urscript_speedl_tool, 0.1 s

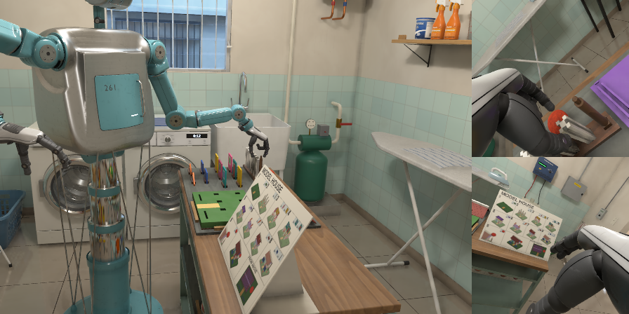R -467 321 985, 33 92 21, 94 -30 -18, 96, tips 15 -12 123, 21 106 124, 4 106 125. L 125 508 1842, 0 100 0, -98 0 -20, 26, tips 16 -18 124, 16 -75 125, 6 -44 75. Base. Camera 1450, 1 27 96, 100 -4 0

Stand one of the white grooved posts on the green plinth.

speedl(in_tool([0.000, 0.000, 0.000, 0.00, 0.00, 0.00]), a=5) # right
rq_move(0) # right
set_thumb([0.000, 0.000, 0.000]) # right
set_index([0.000, 0.000, 0.000]) # right
set_middle([0.000, 0.000, 0.000]) # right
speedl(in_tool([0.003, -0.001, 0.061, 0.06, 0.07, -0.08]), a=5) # left
rq_move(198) # left
set_thumb([0.001, -0.046, 0.001]) # left
set_index([0.000, 0.052, 0.000]) # left
set_middle([0.000, 0.000, 0.000]) # left
set_base([0.000, 0.000, 0.00])
